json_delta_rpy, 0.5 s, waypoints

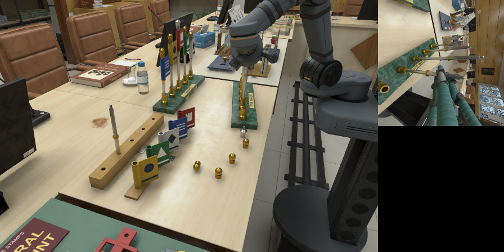R 427 72 222, 3 -85 -53, 52 -44 73, 19. Base. Camera 299 1078 535, 30 -80 -52, -94 -35 0

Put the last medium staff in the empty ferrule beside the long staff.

{"arm": {"position": {"x": 0.6, "y": 1.3, "z": 0.0}, "grip": 0.30}, "base": {"forward": 0.0, "left": 0.3, "turn_left": 0.0}}
